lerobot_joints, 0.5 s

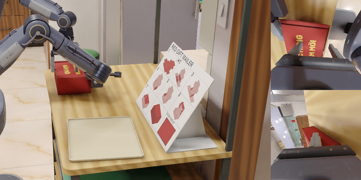R joints -16 54 -24 77 70 74 -35, 569 9 57, 0 91 -42, 0 -42 -91, 0. L joints -41 37 -16 86 -6 71 -59, 445 21 95, -7 0 -100, -100 -1 7, 94. Torso joints 384. Base. Camera 257 -1865 816, 24 88 -40, 97 -25 3
{"right_j1.pos": -15.7, "right_j2.pos": 54.2, "right_j3.pos": -24.1, "right_j4.pos": 77.2, "right_j5.pos": 69.8, "right_j6.pos": 73.8, "right_j7.pos": -35.3, "right_grip.pos": 0, "left_j1.pos": -41.2, "left_j2.pos": 36.6, "left_j3.pos": -16.5, "left_j4.pos": 86.3, "left_j5.pos": -6.5, "left_j6.pos": 71.3, "left_j7.pos": -59.4, "left_grip.pos": 85, "t1.pos": 384.4, "forward.pos": 0.0, "left.pos": 0.0, "turn_left.pos": 0.0}

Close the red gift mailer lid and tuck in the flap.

{"right_j1.pos": -10.6, "right_j2.pos": 54.0, "right_j3.pos": -27.5, "right_j4.pos": 73.3, "right_j5.pos": 67.6, "right_j6.pos": 80.9, "right_j7.pos": -35.9, "right_grip.pos": 35, "left_j1.pos": -42.0, "left_j2.pos": 30.3, "left_j3.pos": -18.8, "left_j4.pos": 85.5, "left_j5.pos": -6.7, "left_j6.pos": 77.8, "left_j7.pos": -55.2, "left_grip.pos": 83, "t1.pos": 383.3, "forward.pos": -0.1, "left.pos": 0.1, "turn_left.pos": 0.0}
